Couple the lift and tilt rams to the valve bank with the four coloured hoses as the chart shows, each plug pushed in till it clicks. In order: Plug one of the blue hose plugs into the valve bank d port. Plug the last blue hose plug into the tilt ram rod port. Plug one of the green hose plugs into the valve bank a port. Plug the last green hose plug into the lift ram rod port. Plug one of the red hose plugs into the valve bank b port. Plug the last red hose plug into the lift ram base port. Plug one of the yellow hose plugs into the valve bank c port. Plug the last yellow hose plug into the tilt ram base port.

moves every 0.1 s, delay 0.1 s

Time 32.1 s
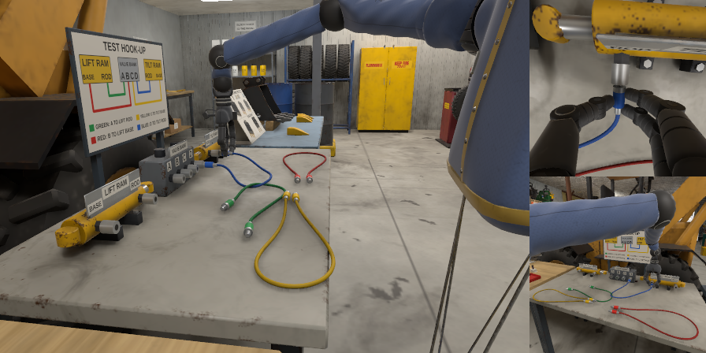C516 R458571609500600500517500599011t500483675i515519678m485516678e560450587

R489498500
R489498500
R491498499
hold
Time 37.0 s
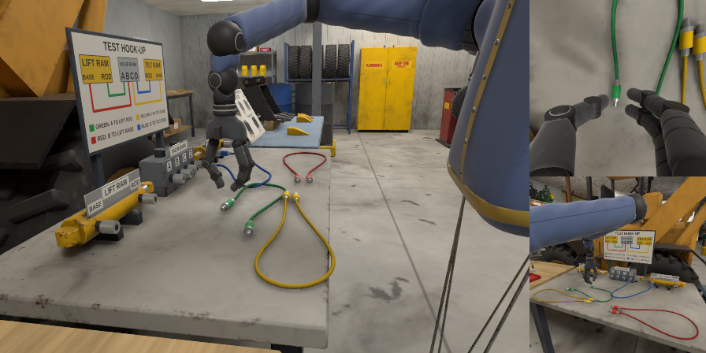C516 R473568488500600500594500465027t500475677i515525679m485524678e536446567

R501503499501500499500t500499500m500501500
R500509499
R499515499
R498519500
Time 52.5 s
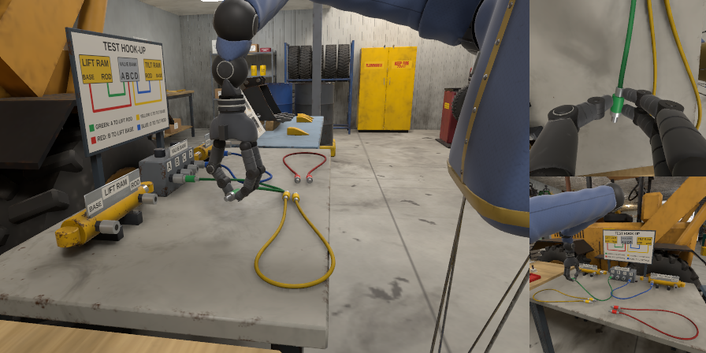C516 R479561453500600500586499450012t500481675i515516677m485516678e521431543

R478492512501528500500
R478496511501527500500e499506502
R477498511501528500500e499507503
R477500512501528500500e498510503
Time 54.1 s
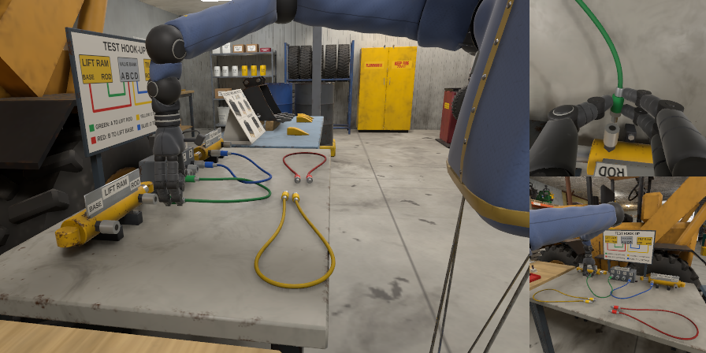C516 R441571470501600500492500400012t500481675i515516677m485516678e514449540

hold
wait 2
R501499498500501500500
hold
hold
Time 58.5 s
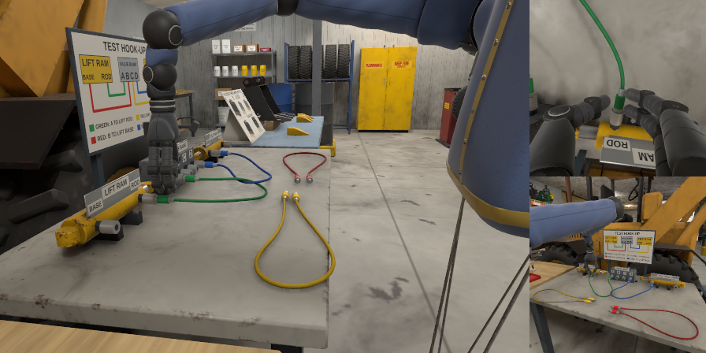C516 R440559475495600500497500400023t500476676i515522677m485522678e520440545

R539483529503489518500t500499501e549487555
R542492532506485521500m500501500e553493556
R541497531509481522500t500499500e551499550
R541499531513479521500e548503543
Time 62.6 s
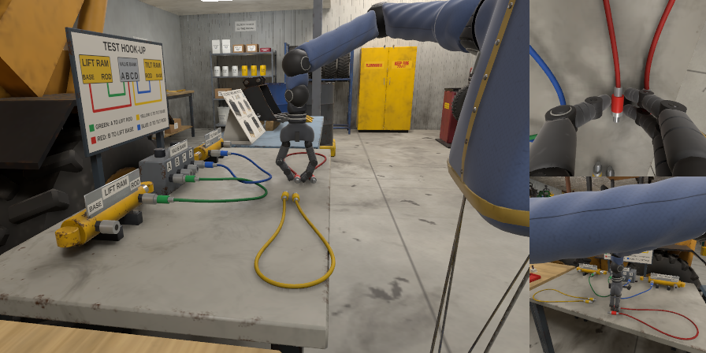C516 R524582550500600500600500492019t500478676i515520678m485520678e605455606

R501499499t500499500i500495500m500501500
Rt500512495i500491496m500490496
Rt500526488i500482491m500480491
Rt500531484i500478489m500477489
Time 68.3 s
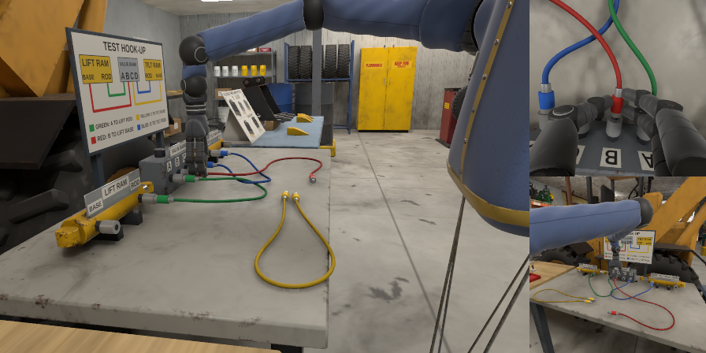C516 R446571533500600500490500401012t500481675i515515677m485516677e541450573

R492498500
R491498500
R490498500
R491498500
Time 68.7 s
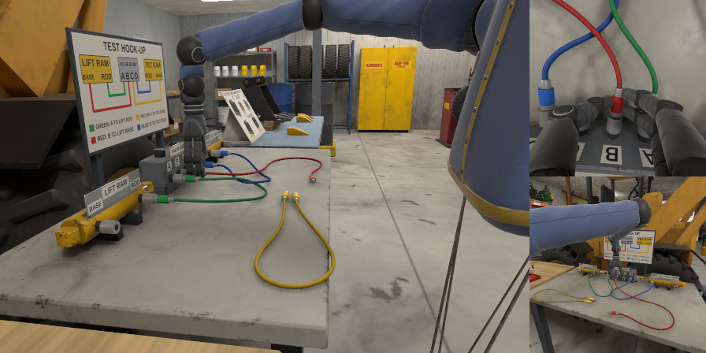C516 R444571533501600500490500401012t500481675i515515677m485516677e539451571

R493498500
hold
hold
R497498500
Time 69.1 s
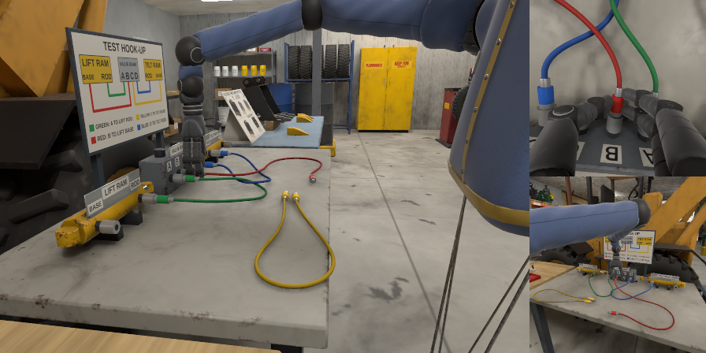C516 R444571533501600500490500401012t500481675i515515677m485516677e538451571

R500497499
R502497498
R504498498
hold
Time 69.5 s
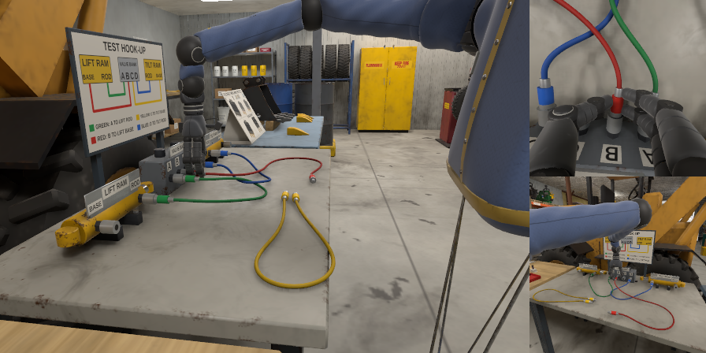C516 R444571533500600500490500401012t500481675i515515677m485516677e539451572

hold
R502498498t500517493i500487495m500486495
R501497498t500501500i500499500m500499500
Rt500499500i500501500m500501500
R502496499t500498500i500503500m500503500
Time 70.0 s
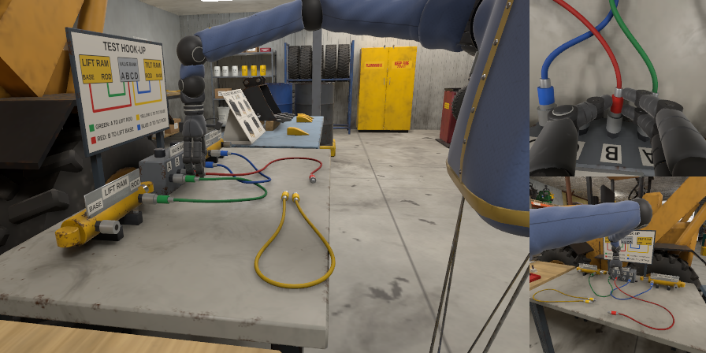C516 R444571533500600500490500401015t500479676i515516678m485518678e540451572

R503489499t500497499i500503499m500503499e500493498
R505481499501500501500i500503500e505488501
R514470499502498503500i500505500m500503500
R525466501503495506500t500499501m500503501
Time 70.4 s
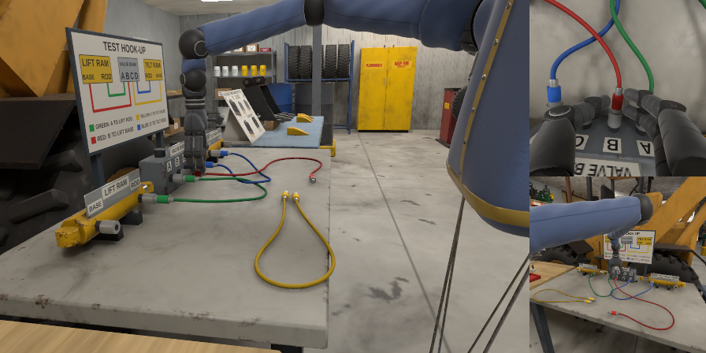C516 R447563533498600501491501400021t500476675i515520677m485521677e544445574

R537471504506490512500t500499501i500504500m500503501
R545481504509485517500t500499501
R546489504512481518500e559498534
R541495503515479517500t500499500m500501500e551502527
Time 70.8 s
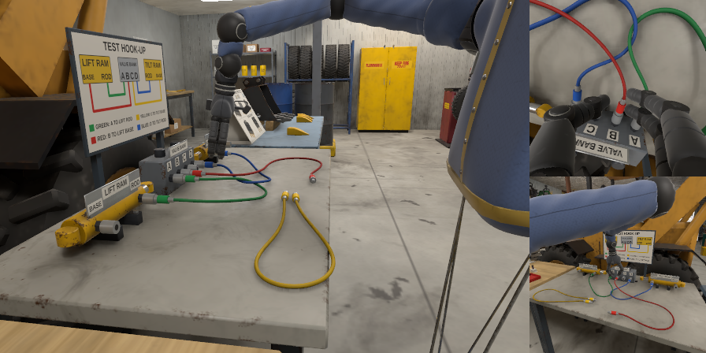C516 R462555536477597510507511401025t500475676i515523678m485523678e562441586

R539499503517478514500e544506522
R540500504518478510500e541509520
R544500505518477504500e538509517
R547499506518476498500e537507515
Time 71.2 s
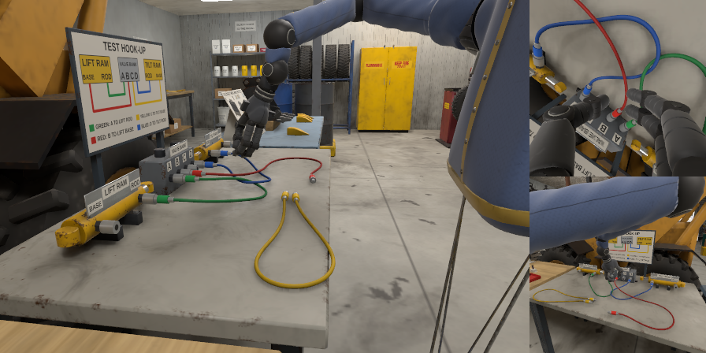C516 R479555538454586522534540415027t500475676i515524678m485524678e581442596

R546498506516475492500e534505512
R545499506514476487500e532503511
R542499507510477483500e531501509
R540500507506477480500e530501507
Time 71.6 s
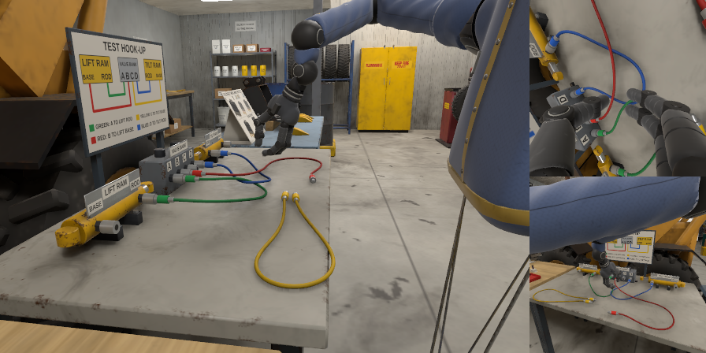C516 R499555542456586524567550445027t500475676i515524678m485524678e596443601

R539500507502477478500e529502506
R537501507498478477500e526504506
R539505507495478477500e525508506
R542509508493479478500e524511506
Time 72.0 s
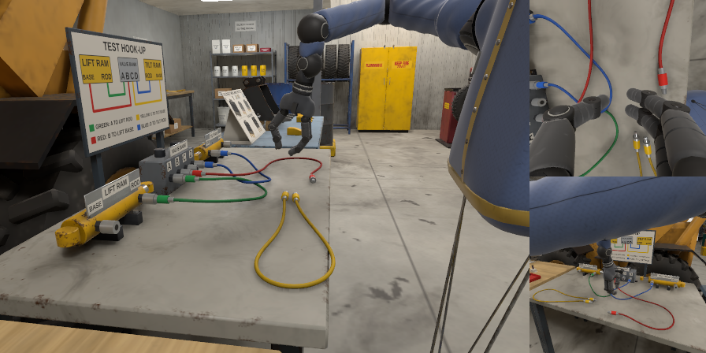C516 R520557546481597512596521479027t500475676i515524678m485524678e611445605

R540516508492484482500e523517507
R535521506493489487500e521518507
R525519504495495493500e516515504
R516514502498499497500
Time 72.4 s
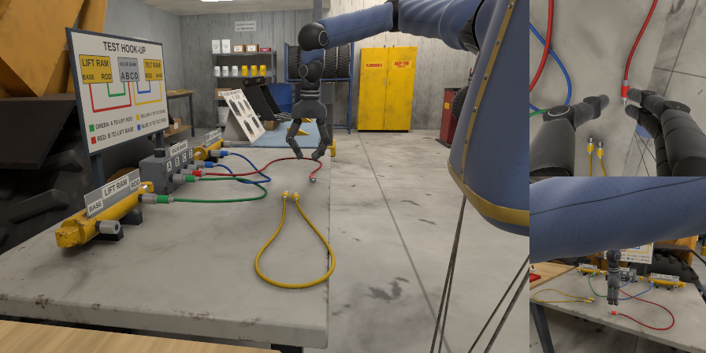C516 R534565549498600501600502496027t500475676i515524678m485524678e619450607

R509508500
R503502498500500499500
hold
R500498499
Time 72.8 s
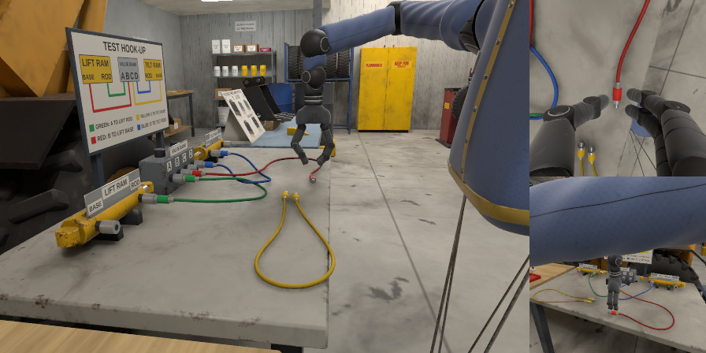C516 R537568549500600500600500497027t500475676i515524678m485524678e621453608

hold
hold
R501503498t500499500i500501500m500501500
R500508497
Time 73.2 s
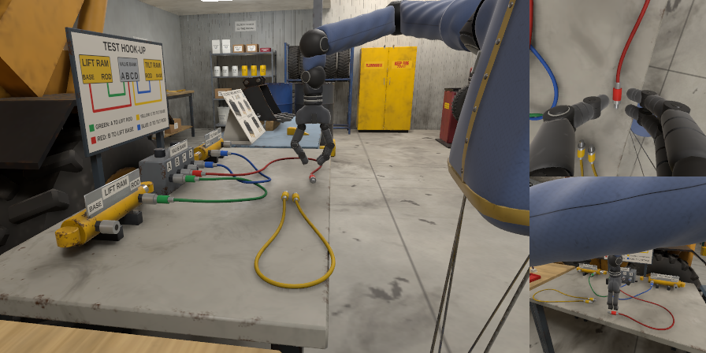C516 R537568550500600500600500496027t500475676i515524678m485524678e621453608

R500515497
R500519497
R500521497
R500518497
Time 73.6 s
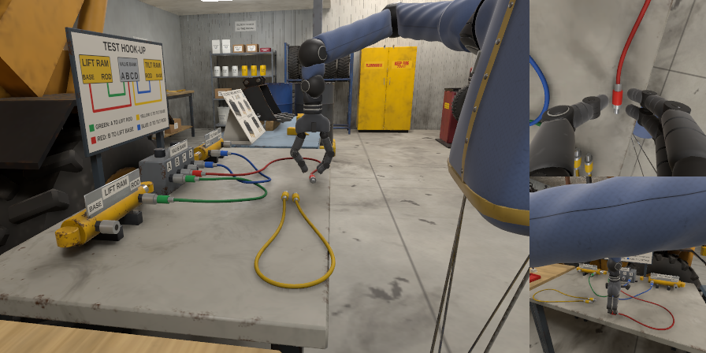C516 R536577549500600500600500496029t500474676i515525678m485525678e617455608

R501514498
R501509499
R501503499
hold
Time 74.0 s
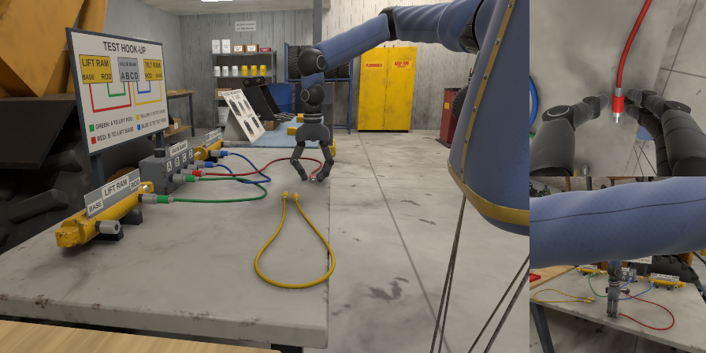C516 R536582549500600500600500496028t500474676i515525678m485525678e616457608

hold
hold
Rt500504500i500496500m500495500
hold
Rt500504500m500495500
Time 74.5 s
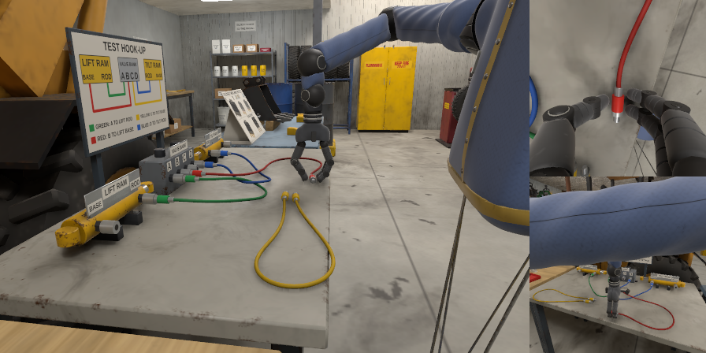C516 R536582549500600500600500496023t500476676i515522678m485522678e616457608

Rt500504500i500496500m500495500
Rt500504500i500496500m500495500
Rt500504500m500495500
Rt500498500i500496500m500500499
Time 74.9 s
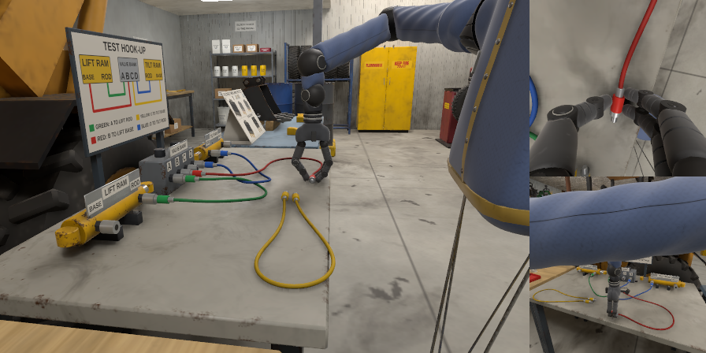C516 R536582549500600500600500496016t500480676i515519678m485518678e616457608

Rt500506498i500496499m500494498
Rt500520491i500486494m500484493
Rt500533483i500478490m500475489
Rt500534481i500475488m500472487
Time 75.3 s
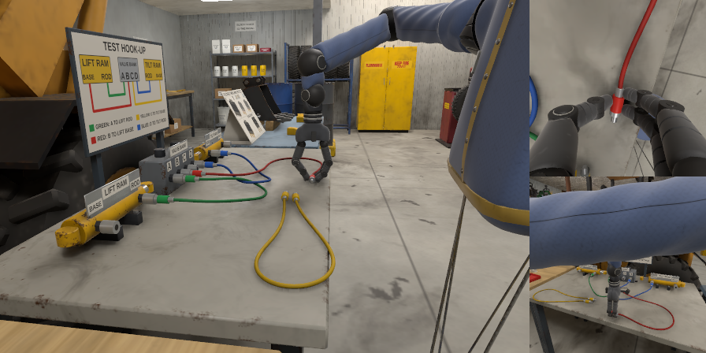C516 R536582549500600500600500496012t500482675i515517677m485517678e616458608

Ri500475488
hold
hold
R500491498
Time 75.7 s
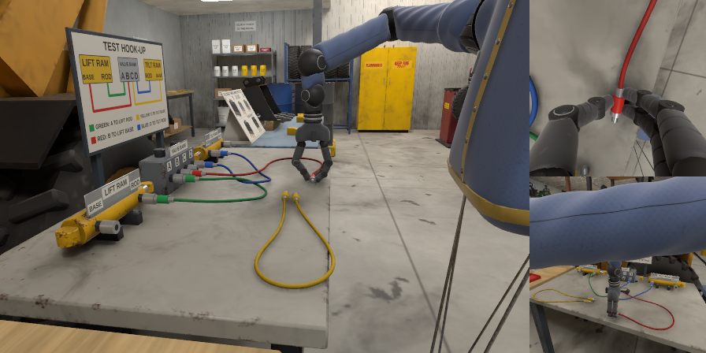C516 R536582549500600500600500496012t500483675i515517677m485517678e616458608

R499482497
R497472495
R495464492500502500500
R489460484500504500500
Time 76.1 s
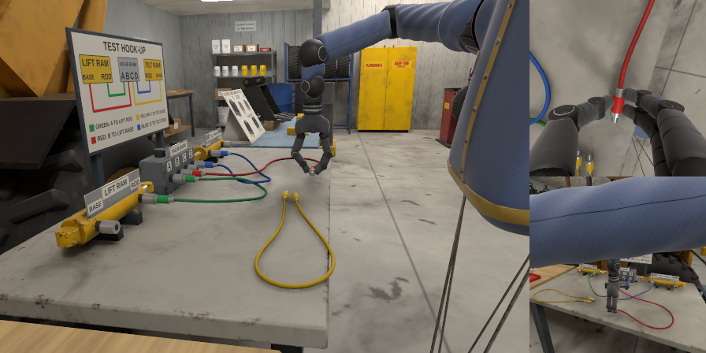C516 R535571547499600500600501495012t500483675i515517677m485517678e617454608

R482461475500506499500
R474471465500509499500e458474488
R469483458500512499500e447475484
R467492455500515500500e445481482
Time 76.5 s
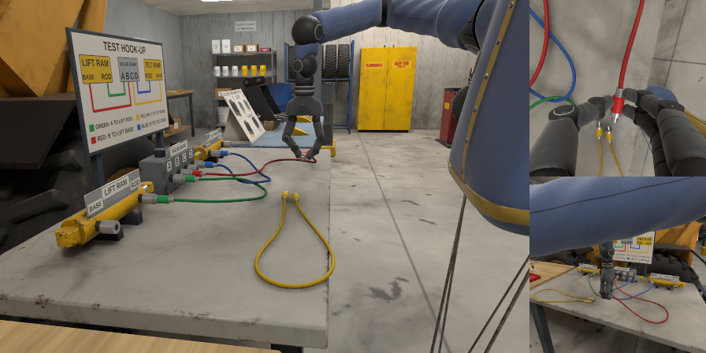C516 R527559535500600500599500484012t500483675i515517677m485517678e606446604

R467497455500518500500e445487481
R468498455499519500500e446490478
R468499454499520501500e448492476
R467499455500520501500e450496475
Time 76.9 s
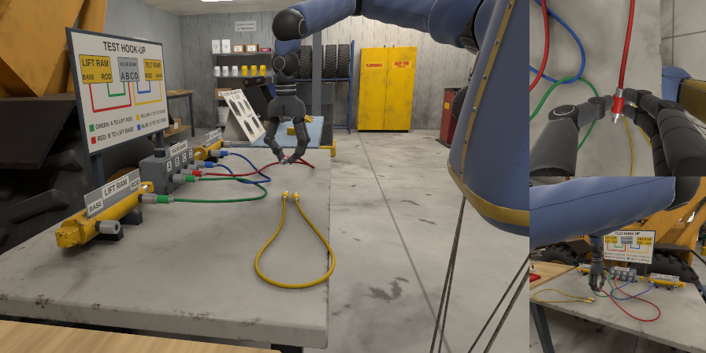C516 R510558513500600500589500454012t500483675i515517677m485517678e574436591

R467499454500520501500e451499474
R467499454499520501500e453500471
R468499455499519500500e456500470
R467498455500520500500e457503470
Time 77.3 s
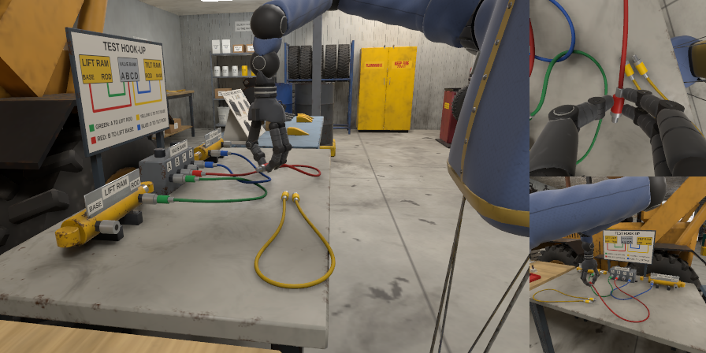C516 R498558496500600500574500433012t500483675i515517677m485517678e556435580

R467498454500520501500e458503467
R467499455500520501500e462503468
R467499455500520501500e463505466
R468499454500519501500e464507464
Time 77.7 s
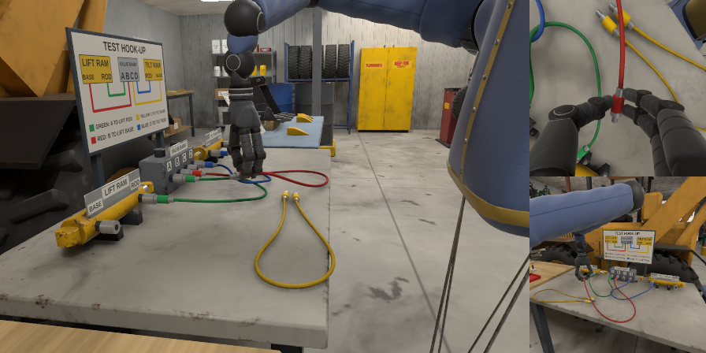C516 R481558473501600500546500411012t500483675i515517677m485517678e532435559

R467498454500520501500e466507463
R467498454500520501500e468509463
R468499455500519501500e470509462
R468499455500518501500t500531483i500474487m500471486e473498456
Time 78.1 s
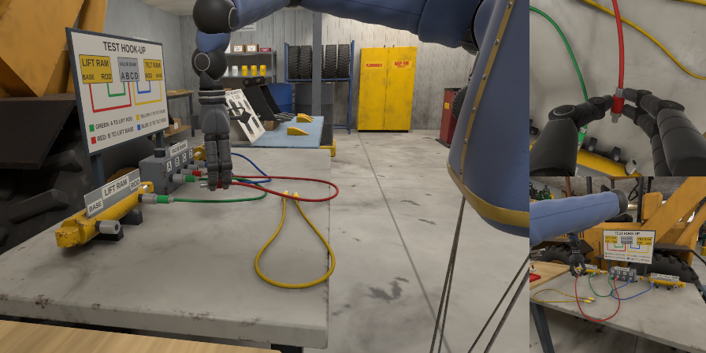C516 R468558455500600500521500402012t500483675i515517677m485517678e521437545

R468500456500516501500e476491452
R467501456500513501500e476499453
R465505458500511501500e476511456
R466516466500508501500e478520461
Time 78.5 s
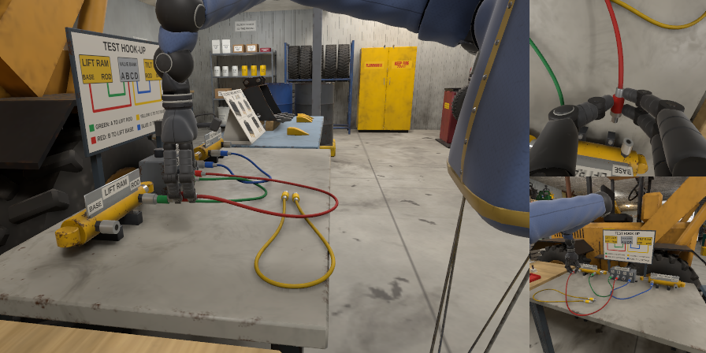C516 R453559436501600501498501400012t500482675i515516677m485517678e509436524

R468525473499505501500e481524466
R470525484
R474521492500501501500
R480511498
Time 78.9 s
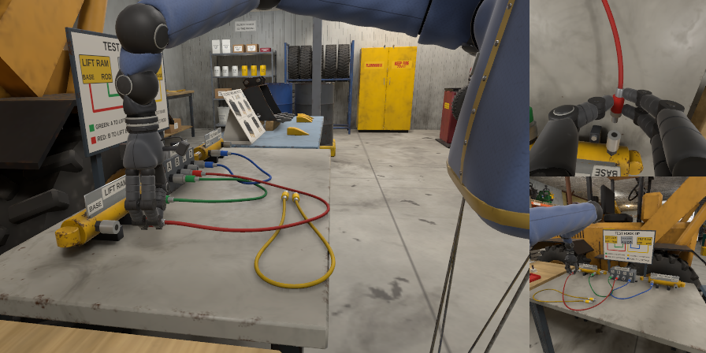C516 R439569426501600500491500400012t500482675i515516677m485517678e501444508

R485504501
R491500501
hold
hold
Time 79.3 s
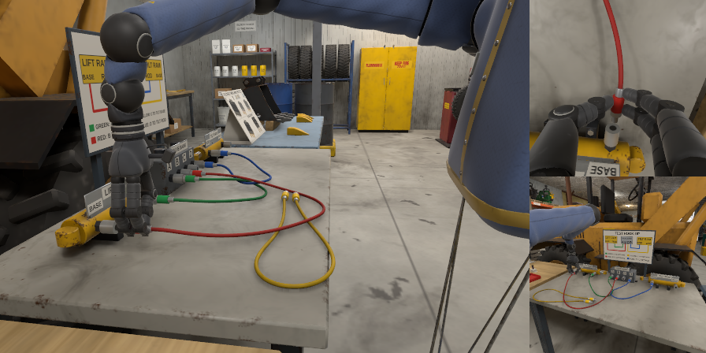C516 R433571426501600500491500400012t500482675i515516677m485517678e499448503

hold
hold
hold
R499498501500499501500
R497498502500498500500
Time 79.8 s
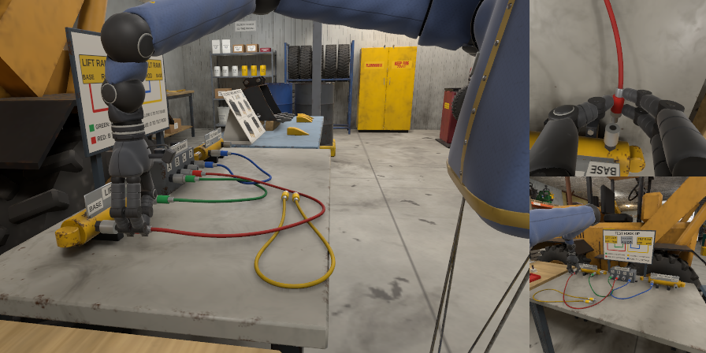C516 R433571426500600500491500400012t500482675i515516677m485517678e499448504

R496498501500498500500
R496499500
R496499500
R496499500
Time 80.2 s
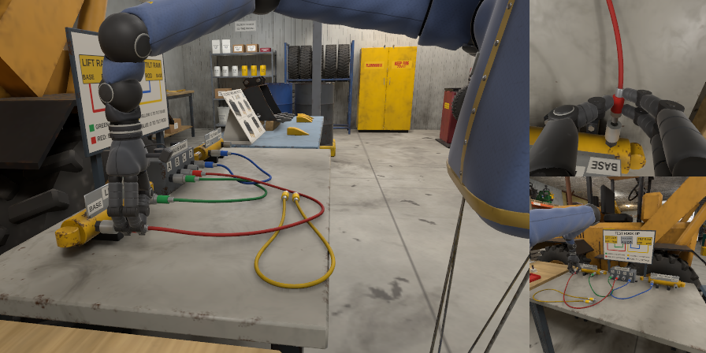C516 R431571427500600500493500400012t500482675i515516677m485517678e499447504

R496498500
R495498500
R495499499
R496499500
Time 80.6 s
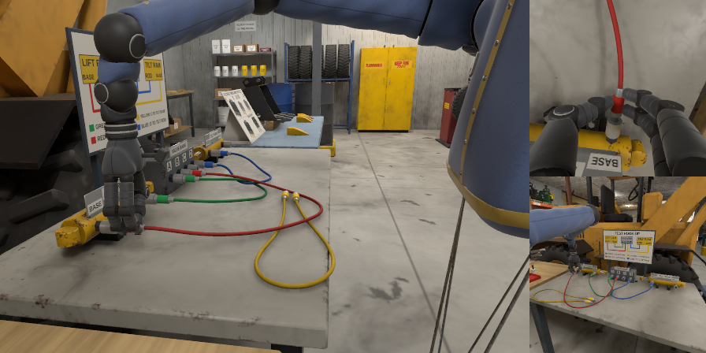C516 R429571427500600500494500400012t500482675i515516677m485517678e499448503

R497498500
hold
hold
R495499500
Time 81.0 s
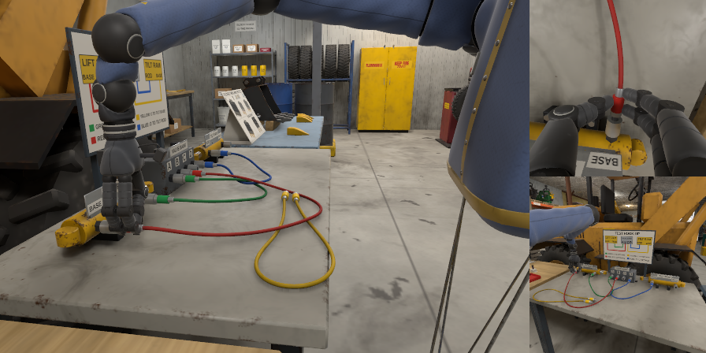C516 R428571427500600500494500400012t500482675i515516677m485517678e499448502

R492498501
R492498501
R491498501
R490499501t500532482i500475488m500472487
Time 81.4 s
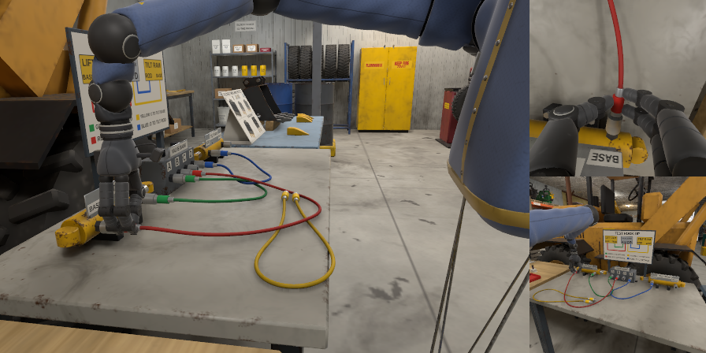C516 R427571427501600500494500400012t500482675i515516677m485517678e498449501

R490499501
hold
hold
R497498500
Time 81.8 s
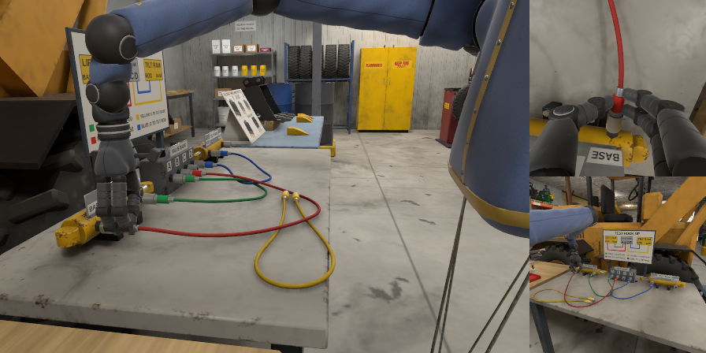C516 R426571428501600500494500400012t500483675i515517677m485517678e498449500

R500498500
R502498499
R504498499e500497499
R504498499
